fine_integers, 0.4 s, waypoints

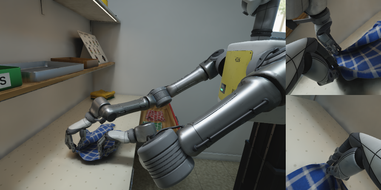R 784 63 852, 5 10 -99, 86 49 9, 0, tips 17 40 135, 24 55 136, 6 56 136, -11 51 132. L 645 55 853, 50 10 -86, -86 -3 -51, 0, tips 18 -44 133, 24 -59 135, 6 -60 134, -11 -56 131. Base. Camera 422 684 1313, 9 -96 -26, -99 -11 7
78431,6337,85174,-15667,-27118,-1727,0,1672,3968,13452,2444,5533,13591,628,5618,13590,-1104,5126,13157,64550,5506,85339,-19454,18343,-4249,0,1753,-4358,13262,2406,-5870,13462,611,-5981,13445,-1141,-5588,13126,0,0,0

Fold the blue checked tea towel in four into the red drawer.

78427,6602,85135,-15647,-27117,-1747,0,1781,5191,13092,2283,4724,13286,597,5077,13327,-1105,5115,13152,64600,5761,85288,-19476,18328,-4249,0,1762,-4957,13053,2332,-5464,13290,607,-5833,13382,-1143,-5654,13126,-11,-44,6
